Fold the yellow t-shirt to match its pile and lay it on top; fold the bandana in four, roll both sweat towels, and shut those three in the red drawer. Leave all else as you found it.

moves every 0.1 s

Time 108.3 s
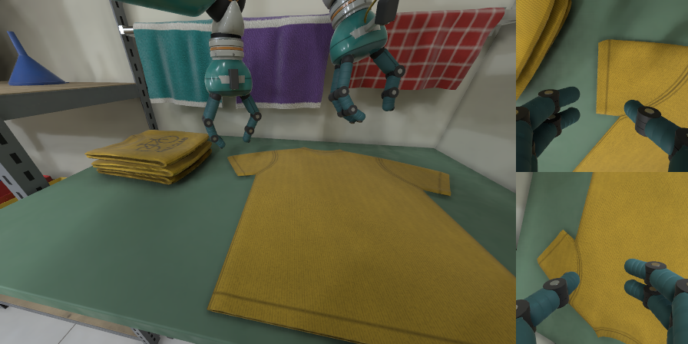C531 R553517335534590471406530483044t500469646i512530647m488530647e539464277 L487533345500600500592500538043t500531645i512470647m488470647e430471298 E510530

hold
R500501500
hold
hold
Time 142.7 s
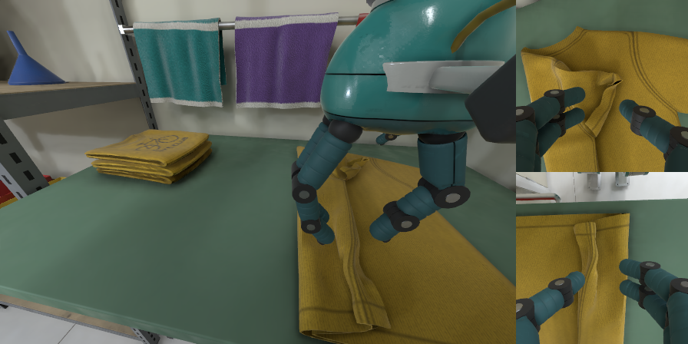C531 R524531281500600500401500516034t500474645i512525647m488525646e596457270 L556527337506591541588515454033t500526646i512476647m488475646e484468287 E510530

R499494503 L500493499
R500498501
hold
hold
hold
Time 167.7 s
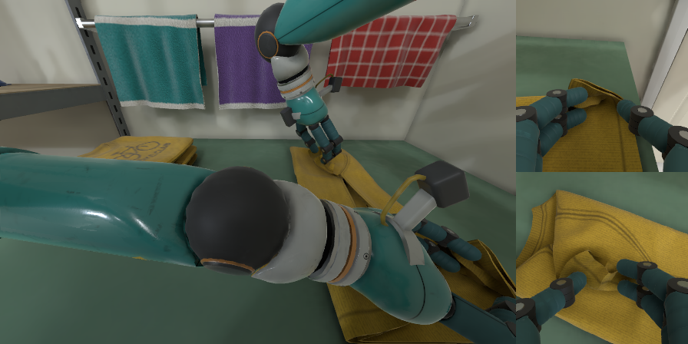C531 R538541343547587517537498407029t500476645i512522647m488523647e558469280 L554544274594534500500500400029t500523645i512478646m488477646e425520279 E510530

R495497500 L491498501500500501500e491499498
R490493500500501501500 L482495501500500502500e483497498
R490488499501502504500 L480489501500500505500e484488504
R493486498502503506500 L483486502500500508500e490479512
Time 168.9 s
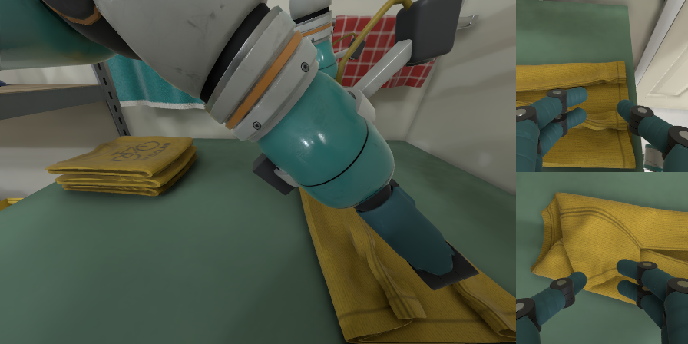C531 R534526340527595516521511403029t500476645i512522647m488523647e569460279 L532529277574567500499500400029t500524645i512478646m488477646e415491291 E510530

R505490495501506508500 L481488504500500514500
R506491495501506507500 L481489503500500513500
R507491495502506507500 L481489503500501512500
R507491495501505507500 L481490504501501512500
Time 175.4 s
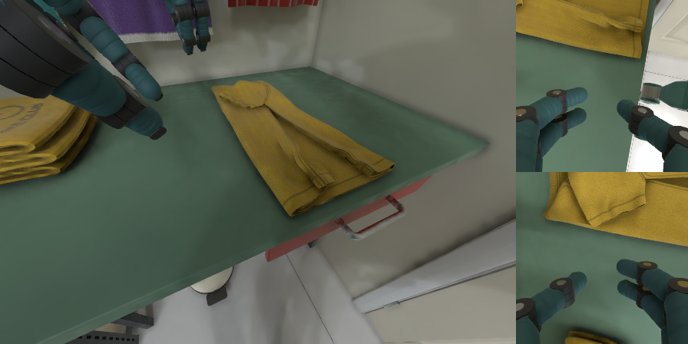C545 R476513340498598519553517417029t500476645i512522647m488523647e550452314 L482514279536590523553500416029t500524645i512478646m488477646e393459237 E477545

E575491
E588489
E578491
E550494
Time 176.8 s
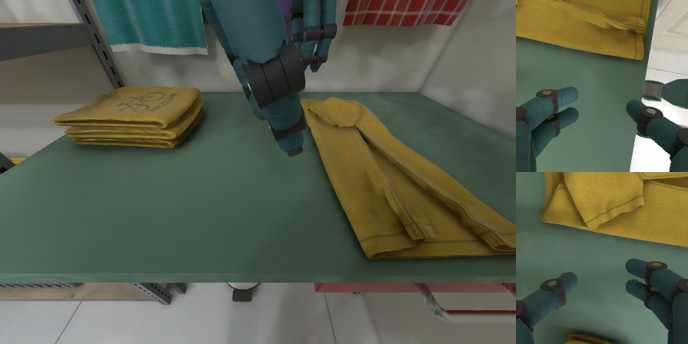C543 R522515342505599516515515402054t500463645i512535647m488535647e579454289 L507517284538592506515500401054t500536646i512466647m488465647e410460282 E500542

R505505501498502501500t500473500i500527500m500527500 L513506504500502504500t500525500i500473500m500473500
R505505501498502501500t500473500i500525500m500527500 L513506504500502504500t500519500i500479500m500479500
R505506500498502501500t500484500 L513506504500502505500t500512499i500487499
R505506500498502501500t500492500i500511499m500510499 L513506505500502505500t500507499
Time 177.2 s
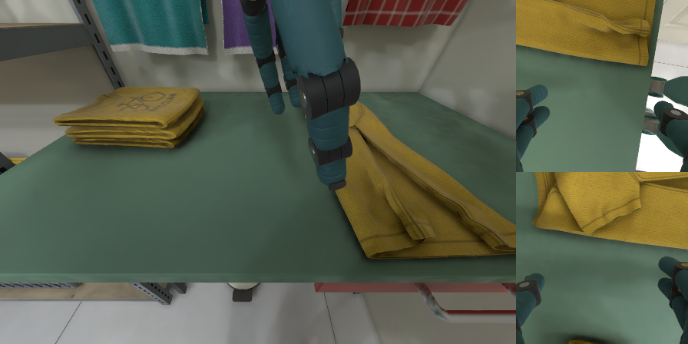C543 R524518342504599513512512401118t500431646i512565648m488567647e580455289 L512520287531595504512501401107t500562646i512438647m488438647e420460286 E500542

R505505501498502501500t500495499 L513506505500502505500t500504500
R504506501498502501500 L513506504499502505500t500502500i500499500
R504506501497502501500t500499500 L513506504499502506500
R505506501497502501500 L513507504500502506500t500499500
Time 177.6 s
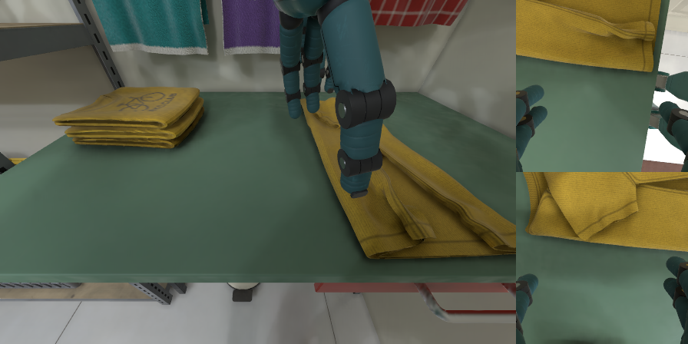C543 R526520342503600509509509401126t500427645i512570647m488570647e581457289 L518522289523597502509500400112t500566645i512436646m488437647e430460288 E500542

R505506501497502502500 L513507504500503506500
R505507501497503502500 L513507504500503506500
R505508501497503501500 L513508503500503507500
R506508501497503501500 L513508502499503508500
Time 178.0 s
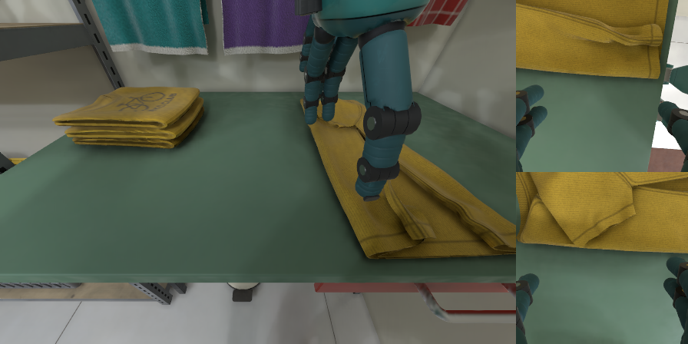C543 R529523343501600504505504400125t500428646i512570647m488570647e581459289 L523526290514599501504500400112t500565645i512436646m488437647e441460289 E500542

R506509501498502501500 L512509502499502507500
R506509502498502501500 L511510502500501505500
R506510502 L511510501500501503500
R506511501 L511510501500501502500
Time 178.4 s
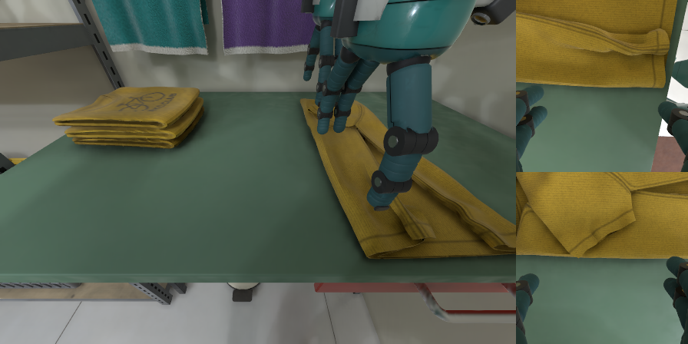C543 R531527343500600501502501400125t500428646i512570647m488570647e582462289 L528530291505600500502499400112t500565645i512436646m488437647e451462289 E500542

R506511502500500500500 L511511500501500502500
R506512502499500500500 L510511500501500503500
R506513502 L508511500500500503500
R505512502 L506511500500500502500
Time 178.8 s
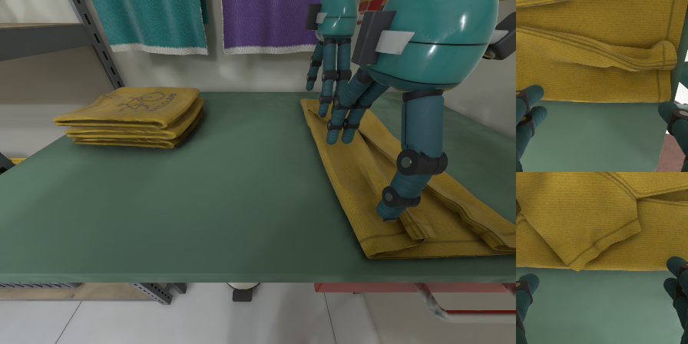C543 R534533344500600500502500400125t500428646i512570647m488570647e583465289 L532535292501600500502500400112t500565645i512436646m488437647e458464288 E500542

R503507501 L503507500500500501500
hold
R500500500
hold
hold
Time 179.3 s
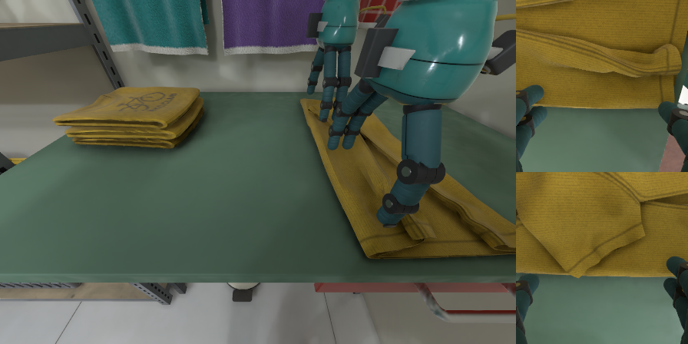C543 R535534344500600500502500400125t500428646i512570647m488570647e583466288 L533536292500600500502500400112t500565645i512436646m488437647e460465288 E500542

hold
R500505500 L500503500
R500509501 L500506500
R500511501 L500508500
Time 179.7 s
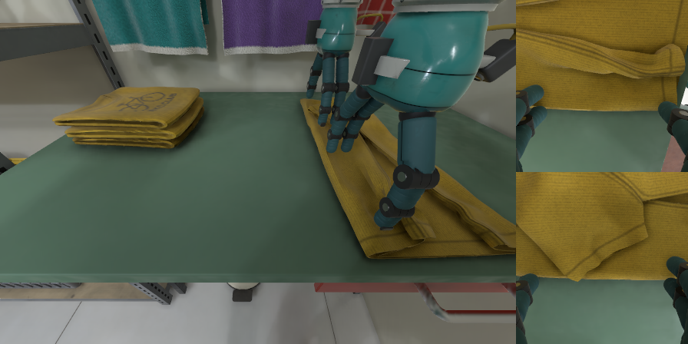C543 R535537345500600500501500400125t500428646i512570647m488570647e583467289 L533538292500600500502500400112t500565645i512436646m488437647e460466288 E500542

R500510501 L501508500
R500510500 L501508500
R500510500e498502500 L500507500
R500511501e497502500 L500507500
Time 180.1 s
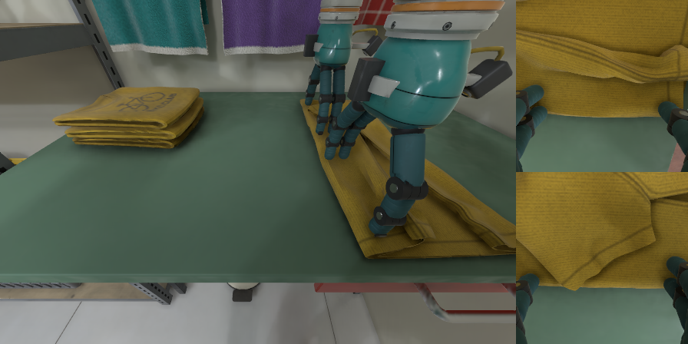C543 R535542345500600500502500400125t500428646i512570647m488570647e582470289 L533541292500600500502500400112t500565645i512436646m488437647e460468288 E500542

R500510501 L500507500
L500505500
R501502500 L500502500
hold
hold
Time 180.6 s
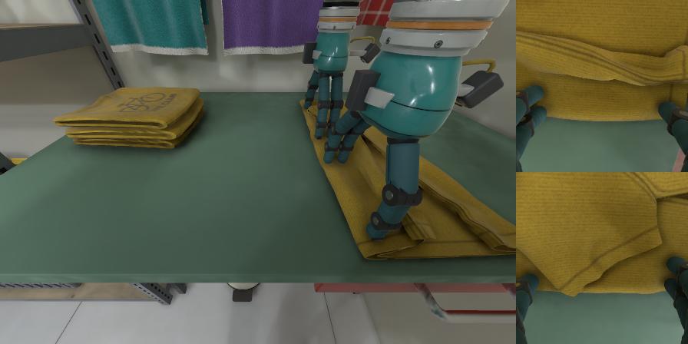C543 R535544345500600500502500400126t500428646i512570647m488571646e581471289 L533543292500600500502500400112t500565645i512436646m488436647e460469288 E500542

R500502500 L500502500m500499499
R500504500 L500503500
L500503500
Rt500501500
L500502501
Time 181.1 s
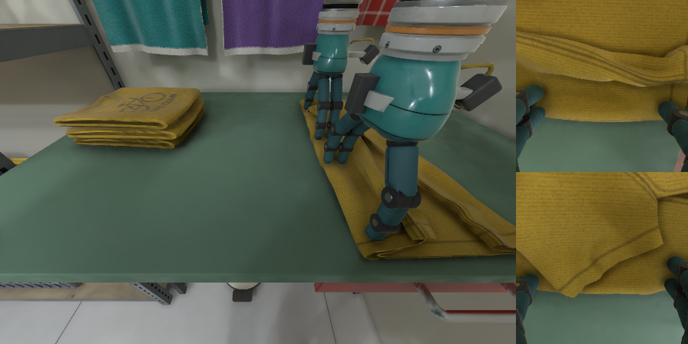C542 R535544345500600500502500400126t500428645i512571647m488571646e581471289 L533544292500600500502500400112t500565645i512435646m488435646e461469288 E500542

Lm500500501
Lm500501501
R500502500500500500500
hold
R499502500 L499502501i500501501
R495502500 L495502501m500501501
R490502500t500502501m500499501 L490502500t500501501
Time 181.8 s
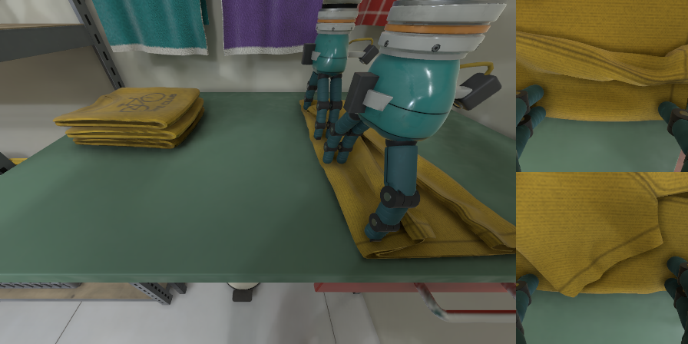C542 R534544345500600500502500400126t500428645i512571647m488571646e580471289 L533544292500600501502501400112t500565645i512435647m488435646e460469288 E500542

R487502500 L487502500
R486502500 L487502501i500502500
R487502500 L487502501
R487502500 L488503500t500497500m500502500
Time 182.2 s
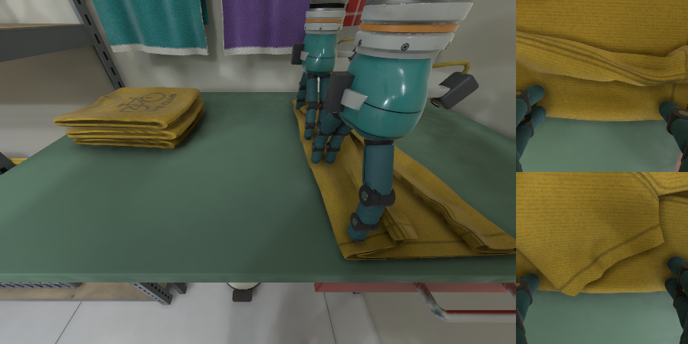C542 R529544345500600500502500400126t500428646i512571646m488571647e577471290 L528543292501600501502501400113t500566646i512436647m488436647e455468289 E500542

R487502500 L487503500t500493501i500503501m500505501
R486503500m500498500 L487502500m500504501
R486503500i500499500 L487503501
R488502500 L489503501t500499500i500501500m500502500
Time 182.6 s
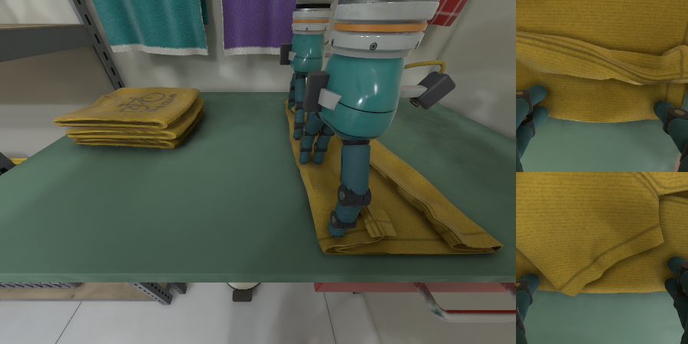C542 R524544345500600500502500400126t500428646i512571646m488571646e572472290 L523543292501600500501500400106t500561647i512438647m488438647e450468289 E500542

R492502500t500501500 L492503500t500501499m500501500
Rm500498501 Li500500499
Ri500499501 L499503500
hold
hold
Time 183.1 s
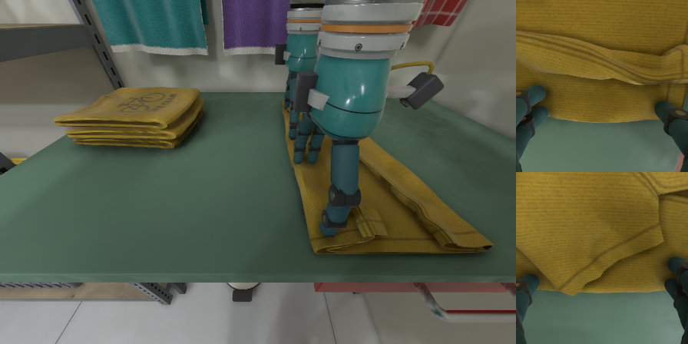C542 R522544345500600500502500400126t500429645i512571647m488571646e571472290 L521544292500600501501501400107t500562646i512438646m488438647e448468289 E500542

R491502500 L491502500
R483502500 L483502500
R478502500 L479503501m500501500
R478502500 L479503500
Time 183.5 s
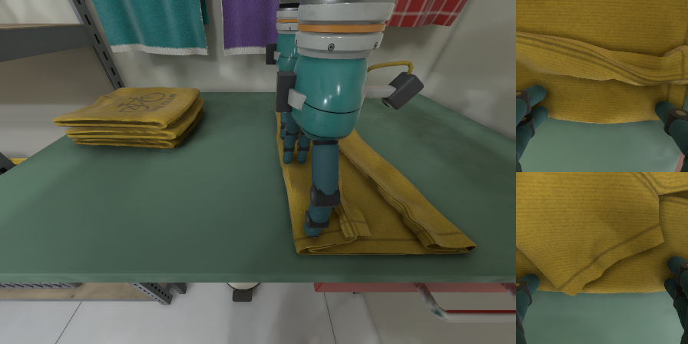C542 R517544345500600500502500400125t500429645i512571647m488571647e566473291 L515544292500600501502501400107t500562646i512438646m488438647e443467289 E500542

R479502500 L479502500
R479503499i500498500 L479502500
R479503499t500500501 L479503500
R479502500 L479503500500500501500
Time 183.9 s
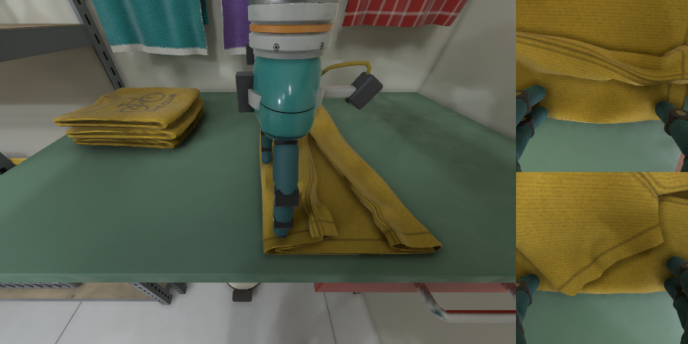C542 R508544344500600500502500400125t500428645i512570647m488571647e558473290 L507544291501600500502500400107t500562646i512438646m488438646e435467289 E500542

R479502500 L479502500
R478503500 L479502501
R478503500 L479502501
R479502499 L478502500
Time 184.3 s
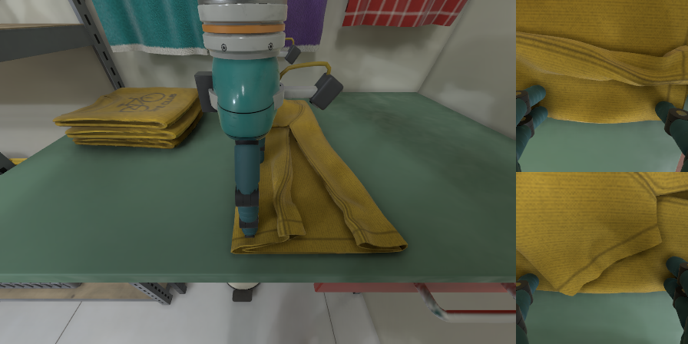C542 R500544344500600500502500400126t500427646i512570646m488570647e548474289 L498544291500600501502501400107t500562646i512438646m488438646e427466288 E500542

R479502499t500502500i500500501 L479502500
R480503500 L481502500
R487503500 L487502500
Ri500499500
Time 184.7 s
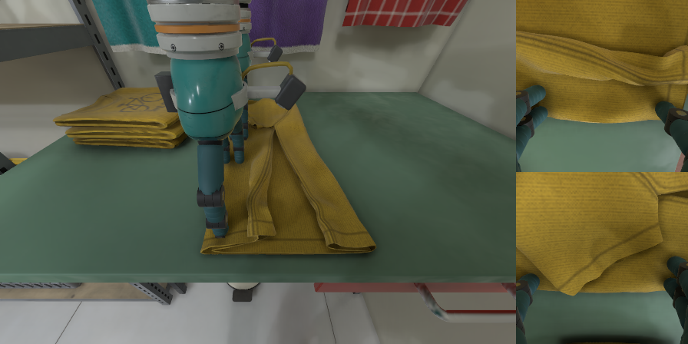C542 R493544344500600500502500400125t500428646i512571647m488570647e539475287 L491544291500600500502500400107t500562646i512438646m488438646e420465286 E500542

Rt500501500
hold
hold
R499489499m500499500e505490503 L499490500
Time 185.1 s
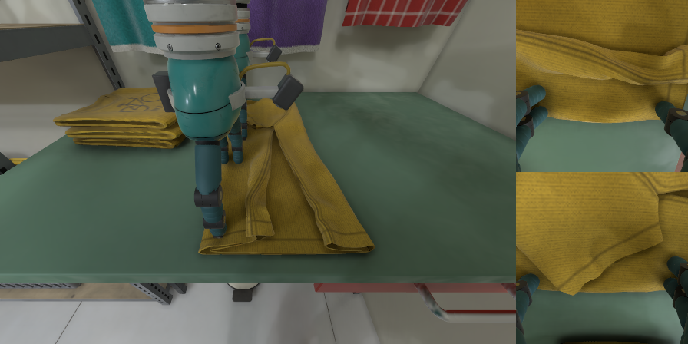C542 R492544344500600500502500400125t500428645i512571647m488570647e539475287 L491544291500600500502500400107t500562646i512438646m488438646e420465286 E500542

R500477498500501500500e510483505 L499480500500499500500
R504476497500507500500e517484506 L499479500500494500500
R508485494500512500500t500499500m500501500e520490505 L498487500499491500500t500503500i500498500m500498500e498489499
R506493496500509500500i500501500 L499494500499493500500
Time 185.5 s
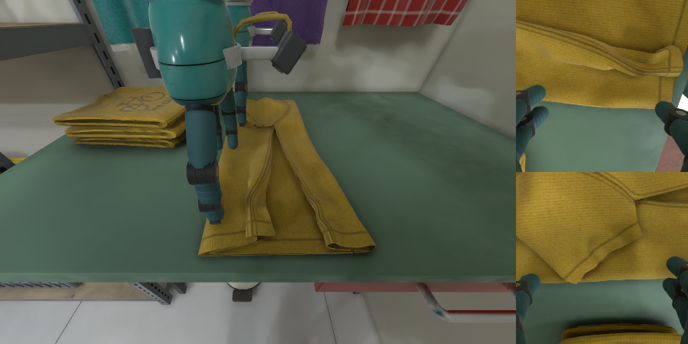C543 R494536342500600500492500400124t500429645i512570647m488570647e545468289 L490536291500600500509500400108t500563646i512437646m488438647e418460285 E500542

R502497499m500501500 Lm500498500
hold
hold
Ri500499500
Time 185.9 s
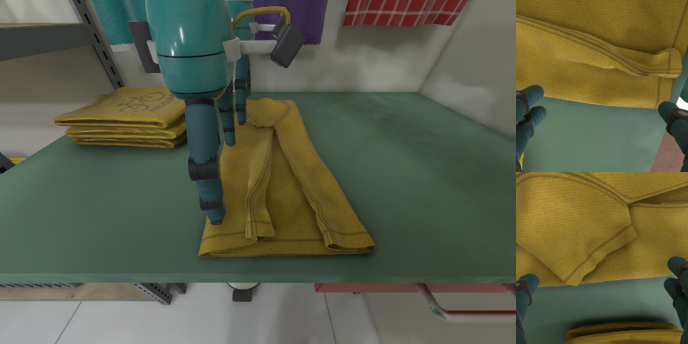C543 R494535342500600500489500401126t500428645i512571647m488571647e546468289 L490535291500600500512500401112t500565646i512436646m488436647e418459285 E500542

hold
R505497496500504500500t500509500i500492500m500492500 L499497499500498500500t500490500i500509500m500508500
R514491490500510500500t500513500i500488500m500488500 L497492498500493500500t500487500i500513500m500512500
R522487485500513500500t500511500i500489500m500489500 L497489498500490500500i500513500m500512500
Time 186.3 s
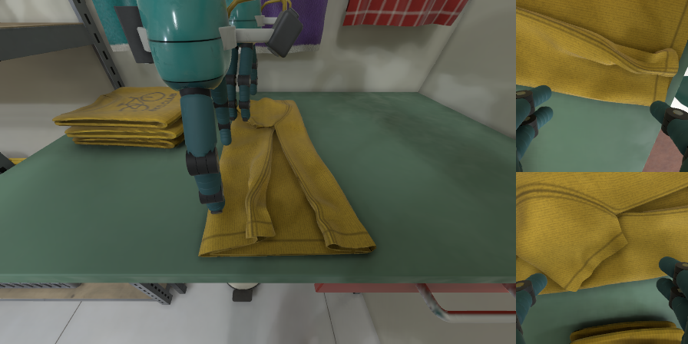C543 R498532339500600500480500402106t500438646i512561647m488561647e552466290 L489533290500600500518500402093t500555646i512446646m488445647e418458285 E500542

R524487483500513500500t500507500i500489500m500490500 L497489498500490500500t500494500i500513500m500512500
R523488482499512500500t500505500i500489500m500489500 L496490498500491500500t500497500i500513500m500512500
R523489482499511500500t500505500i500489500m500489500 L496490497500492500500t500496500i500513500m500512500
R523489481499511500500t500506500i500489500m500489500 L496490497500492500500t500493500i500512500m500512500
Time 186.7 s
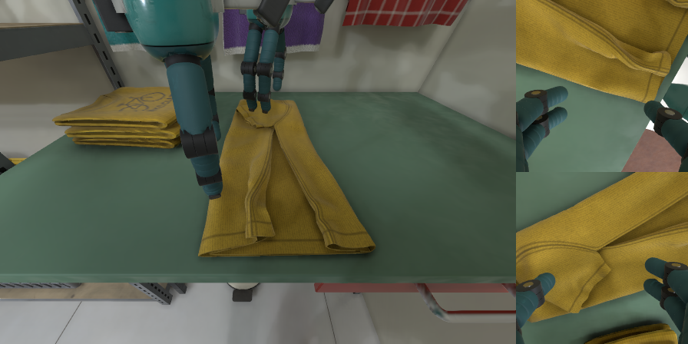C543 R509527332500600500462500407086t500445646i512548647m488548647e569462291 L488528289500600500531500405073t500550646i512461646m488459647e416455284 E500542

R523490481499511500500t500507500i500489500m500489500 L497491497500492500500t500491500i500512500m500512500
R523491480500511500500t500508500i500488500m500489500e530489494 L497492497500491500500t500491500i500512500m500512500
R522492479500512500500t500509500i500488500m500488500 L497493496499491500500t500491500i500512500m500512500
R520493478499513500500t500509500i500488500m500488500 L497494496499490500500t500489500i500505500m500511500
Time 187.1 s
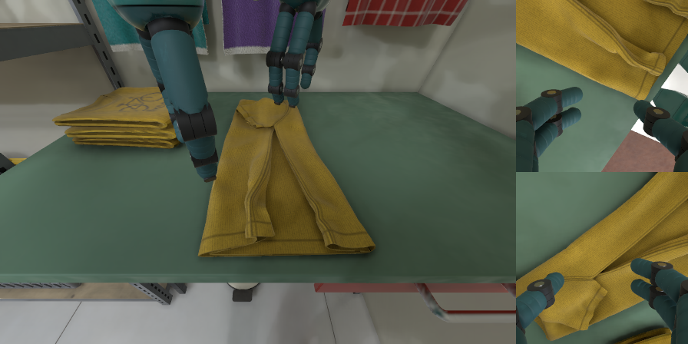C543 R518522323500600501446501416063t500455646i512534647m488535647e583458288 L487525288500600500544500410047t500539646i512475646m488473647e414453283 E500542

R519496477499514500500t500509500i500488500m500488500 L497496495500489500500t500488500i500505500m500505500
R516498478499514500500t500510500i500489500m500488500 L498498495500487500500t500488500m500504500
R512499480499514500500t500512500i500494500m500494500 L499500495499485501500t500498499i500502500
R510501480498514499500t500512500i500496500m500495500 L500501495499484501500t500492497i500508498m500508498
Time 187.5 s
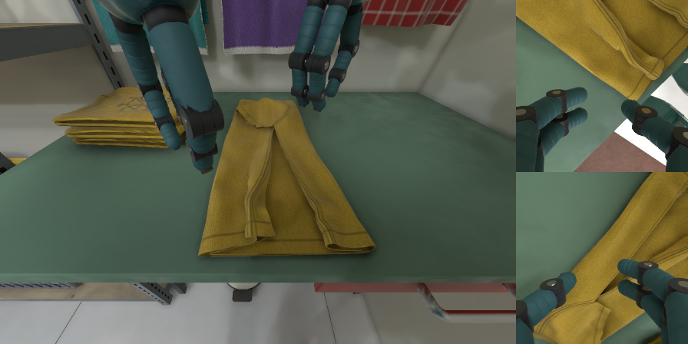C543 R525521313500600500430500429038t500468646i512523647m488523647e592456285 L486524285500600499562500421033t500528645i512478646m488479647e413452282 E500542

R509502480498514499500t500509500i500499500m500498500 L500502495499484501500t500497500i500500501m500501500
R508503479498514499500t500505498i500494498m500494498 L500502494499483500500t500492499i500504499m500505499
R507504478499514500500t500504500i500499500m500499500 L501503493498483500500t500500501i500498501m500497501e502498501
R507505477499514500500t500505499i500497499m500497499e511497494 L501504493499483501500t500498500i500501500m500500499
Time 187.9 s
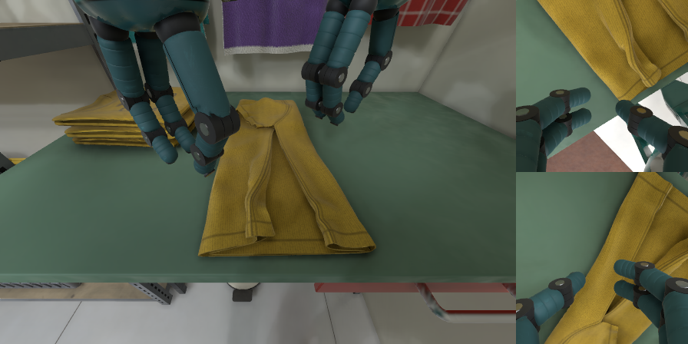C543 R528523304500600498416499446027t500476645i512520646m488520646e598456283 L486525283499600497580499440024t500523645i512481646m488481646e413451282 E500542

R507506476498514499500t500509498i500495499m500495499 L502504492499483501500t500500501i500498501m500497501
R505505476499514499500t500501500i500501500m500502500 L503504492499483500500
R504508475499514500500i500503501 L502507491498483500500
R504509474499514500500m500504501 L502507491499484501500i500499500m500499500
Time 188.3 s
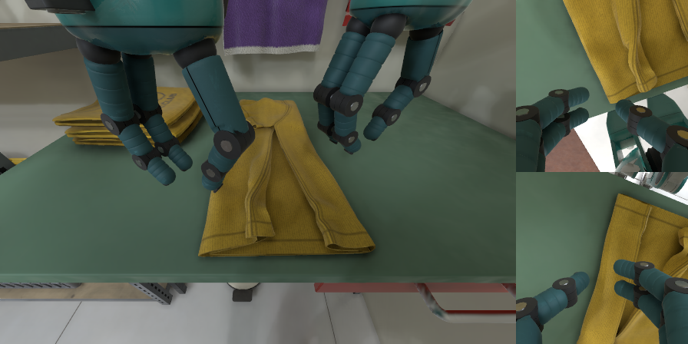C543 R530526293501600496406499465025t500478645i512520646m488520646e602456281 L487527279499600496593499462026t500522645i512479647m488479647e415452283 E500542

R504509473498514500500 L503507491499484501500
R503510473498514499500 L504508491499483500500
R502511472499514499500 L504509490499483500500
R500512472499514500500 L503510490499483501500
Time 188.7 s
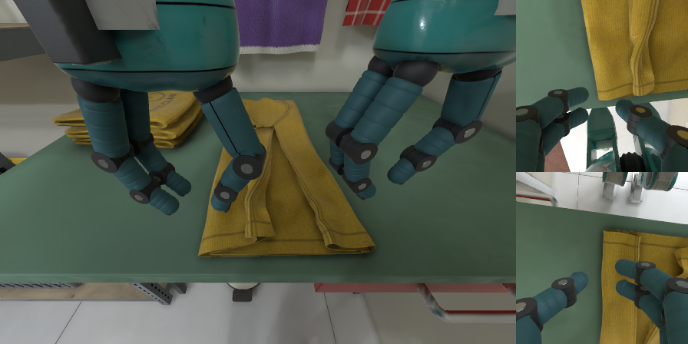C543 R532530281501600495401500486026t500478645i512521647m488521647e604458279 L489531275500600494599500487026t500522645i512479647m488479647e417455284 E500542

R500513472499514500500 L504511490499483501500
R500511478499511500500 L503509492499487500500
R500505490499505500500 L501504496
hold
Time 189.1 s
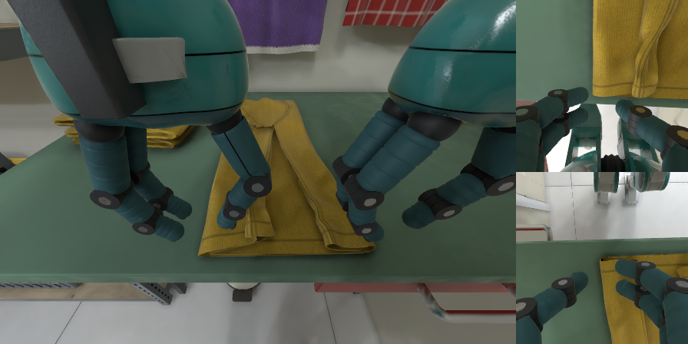C543 R532534273500600493400500498026t500478645i512521647m488521647e605461279 L489534272500600493600500502026t500522645i512479647m488479647e418457285 E500542

hold
R497504501501500500500e496499502 L501504501
R495507502502500500500e494501504 L501507502501500500500
R495509503502500500500 L501508502502500500500
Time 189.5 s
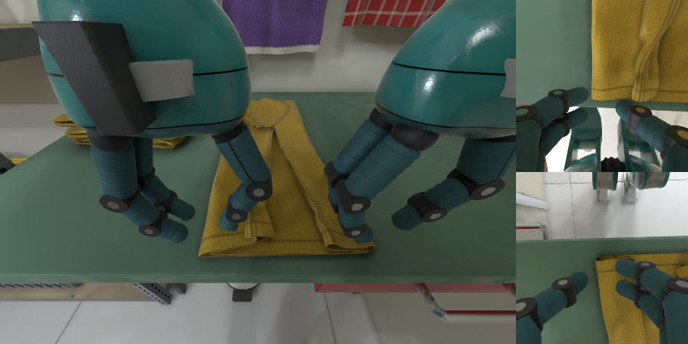C543 R530536274500600495400500498026t500478645i512521647m488521647e603461280 L490536273500600494600500502026t500522645i512479647m488479647e418458285 E500542

R496510503502500500500 L501509501502500500500
R497509502503500500500 L501509501
R499510501 L501509501502500500500
R500510500502500500500 L500509500
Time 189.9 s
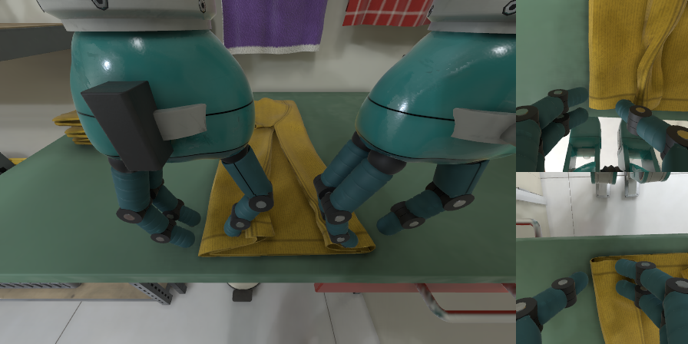C543 R529540275500600498400500498026t500478645i512521647m488521647e602464281 L490540273500600497600500502026t500522645i512479647m488479647e419460285 E500542

R500511500 L500510500501500500500
R500511499501500501500 L500510500501500500500
R500510500 L500510500
R500506500501500500500
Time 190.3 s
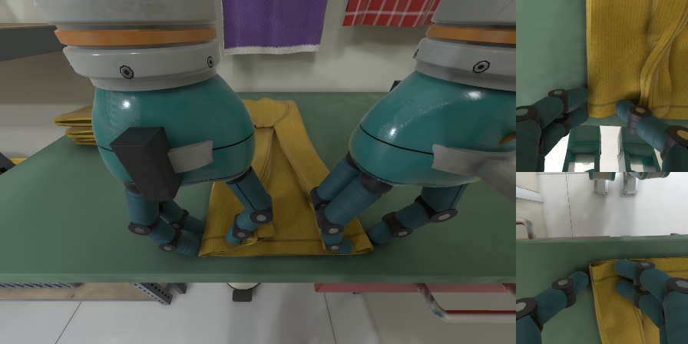C542 R529544275499600500400499498025t500478645i512520646m488520646e602467281 L490544273500600498600500502025t500521645i512479647m488479647e420463286 E500542

hold
Ri500502501
L499502500t500501501
Ri500503502m500502501 Lt500502501
R501503500
R501502500i500504502m500503501
hold
Ri500504502 Lt500502501
Ri500505502m500503501
hold
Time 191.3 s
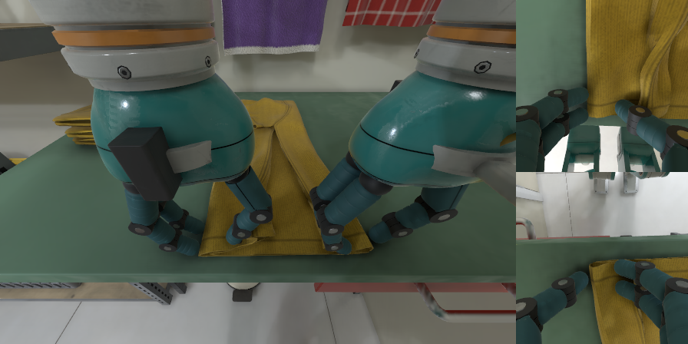C542 R529544275499600500400499499026t500478645i512520646m488521646e602467281 L490543273501600498600499502025t500522645i512479647m488479647e420463286 E500542

Rt500503500i500499501m500498501 Lt500497501i500505500m500504500
R499503500t500504501i500497501m500496501 L501502500t500496500m500505500
R497503500t500504500i500496500m500496500 L503502500t500495500i500506500m500505500
R496503500t500505500i500496500m500495500 L504503500t500495500i500506500m500505500e508498502
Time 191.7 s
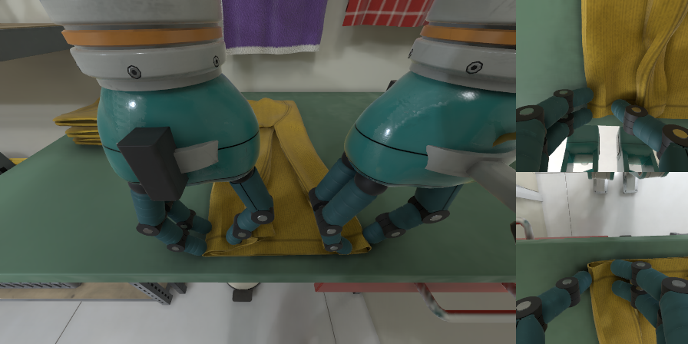C542 R528544275499600500400499498017t500482646i512516646m488516646e601467282 L491543273501600498600499502016t500517645i512484647m488484647e421463286 E500542

R496503500t500505500i500497501m500495500 L504502500t500496500i500506500m500505500
R496502500t500505500i500498501 L504502500t500496501i500506500m500505500
R496502500t500505500i500498501m500496501 L504502500t500496501i500506500m500506500
Rt500506500i500497501m500497501 Lt500496501i500506500m500506500
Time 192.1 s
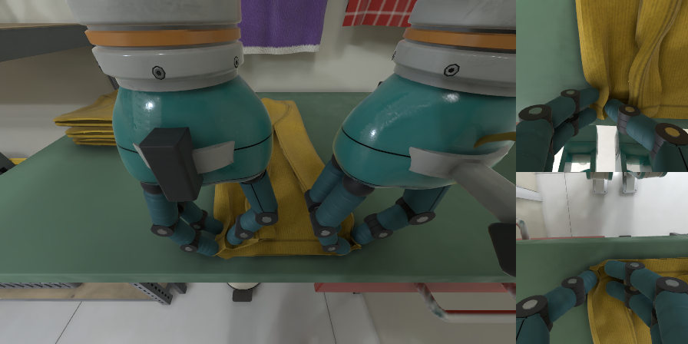C542 R526544275500600500400500498006t500487646i512510645m488510646e599468283 L493543273500600498600500502004t500511645i512490647m488489647e423463287 E500542

Rt500506500m500496501 Lt500496500i500507499m500507499
Rt500506499i500498501m500496500 Lt500495500i500507499m500507499
Rt500506499i500497501m500495500 Lt500499500i500507499m500506499
Rt500506500i500497501m500495500 Li500507499m500506499
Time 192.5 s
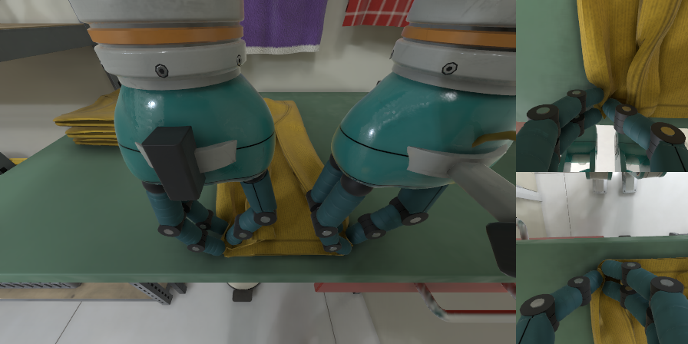C542 R526544275499600500400499498000t500492646i512508646m488507647e598468283 L493543273500600498600500502000t500510646i512494648m488493647e423463287 E500542

Ri500496501m500495500 Lm500507499
Rt500501499i500495500m500494499 Lt500493497i500507496m500506497
Rt500508496i500496498 Lt500484493i500513493m500512494
Rt500517492i500490495m500488495 Lt500476488i500518490m500517491
Rt500525487i500484492m500483491 Lt500476488i500519490m500517491
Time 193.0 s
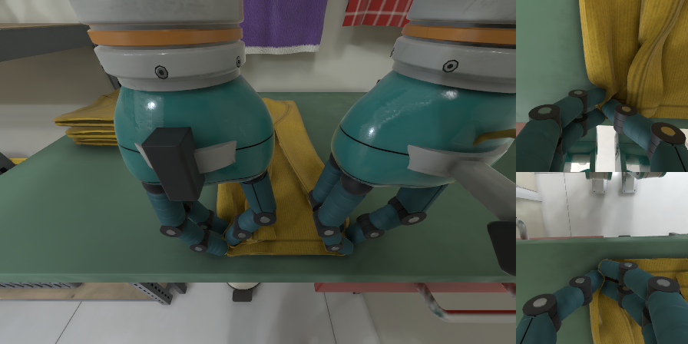C542 R526544275499600500400499498000t500493646i512506646m488505647e598468283 L493543273500600498600500502000t500508645i512495647m488497646e423463287 E500542

Rt500526486i500483492m500481490
Lt500478488
Ri500484492
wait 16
R501495505498500500500 L499494505500500499500
R501487509498500501500 L499486509499500498500
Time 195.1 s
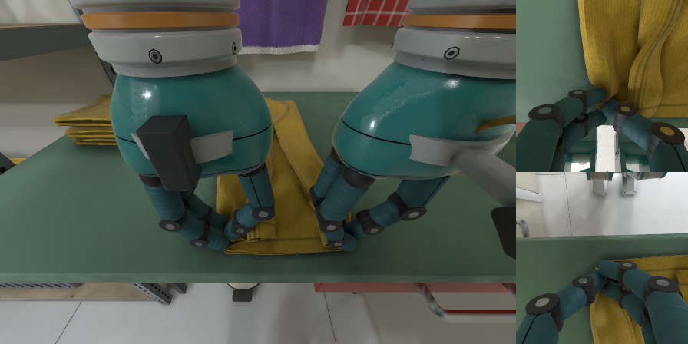C543 R526542276499600499400499498000t500496646i512505646m488505647e599467283 L493541274501600498600499502000t500508645i512495647m488498646e422462287 E500542

R500481510498500502500t500523486 L500481510499500498500
R500480508498500502500 L500480509499500499500
R500481508498500502500 L500480509499500499500
R501481508 L499481509499500498500
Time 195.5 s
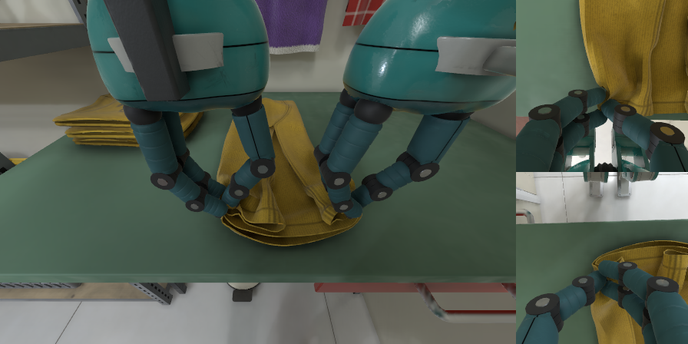C543 R526533280496600496400496498000t500496646i512505646m488505647e601462281 L493533278504600497600496502000t500508645i512495647m488498646e419457285 E500542

R501481509499500501500 L499481509
R500481508 L499480508499500499500
R500481508499500501500 L500480508
R501481508 L500481508499500499500
